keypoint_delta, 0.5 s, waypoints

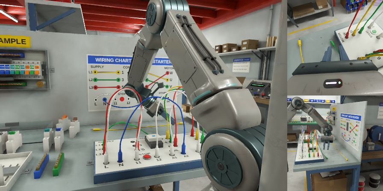R 129 221 744, 76 65 -3, -3 -2 -100, 24. Base. Camera 292, 0 14 99, 100 -2 0

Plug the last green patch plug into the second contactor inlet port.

R528531483501481543519482544 B500500500
